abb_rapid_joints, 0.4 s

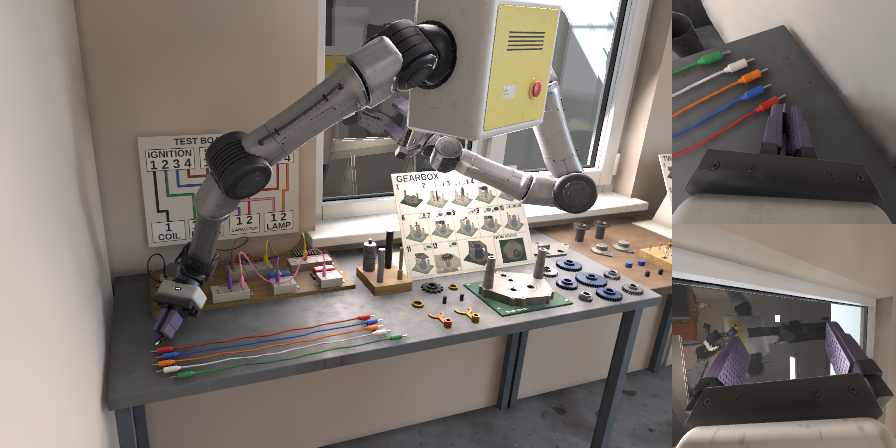R joints -33 6 -35 139 34 18 6, 282 -64 1185, 85 20 48, -52 39 76, 94. L joints 40 51 -96 58 42 -81 -28, 330 623 792, -35 75 -56, 91 42 0, 9. Torso joints 501. Base. Camera -616 1081 1411, 65 -67 -35, -71 -70 3
T_ROB_R: MoveAbsJ [-33.1,5.9,-34.8,139.1,34.2,17.7,5.7], vmax, fine, tool0;
T_ROB_R: g_MoveTo 94.0;
T_ROB_L: MoveAbsJ [39.9,50.9,-96.2,58.3,41.9,-80.6,-27.6], vmax, fine, tool0;
T_ROB_L: g_MoveTo 8.9;
Set_torso [501.0];
Set_base [0.0,0.0,0.0];

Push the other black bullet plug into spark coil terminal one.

T_ROB_R: MoveAbsJ [-33.2,5.8,-34.8,139.2,34.2,17.6,5.7], vmax, fine, tool0;
T_ROB_L: MoveAbsJ [44.3,64.0,-89.8,75.7,52.5,-79.0,-28.8], vmax, fine, tool0;
T_ROB_L: g_MoveTo 0.3;
Set_base [0.1,-0.1,0.0];
